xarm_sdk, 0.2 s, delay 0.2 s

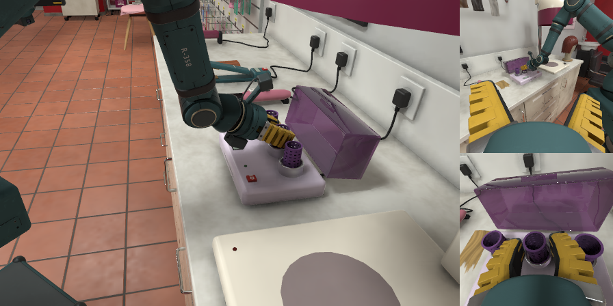R 574 -465 954, 74 -48 -47, -54 -84 0, 40. L 460 97 1142, 2 -100 -7, -98 -1 -18, 87. Camera -20 -707 1304, 72 43 -54, 53 -85 3
right.set_servo_cartesian([573.7, -465.3, 954.1, -179.6, -61.9, -33.1])
right.set_gripper_position(386)
left.set_servo_cartesian([460.4, 97.4, 1142.3, -111.7, -79.1, -157.5])
left.set_gripper_position(848)

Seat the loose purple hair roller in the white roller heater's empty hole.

right.set_servo_cartesian([539.6, -442.5, 1012.0, -179.5, -59.0, -33.1])
right.set_gripper_position(777)
left.set_servo_cartesian([460.3, 97.6, 1142.3, -111.6, -79.1, -157.5])
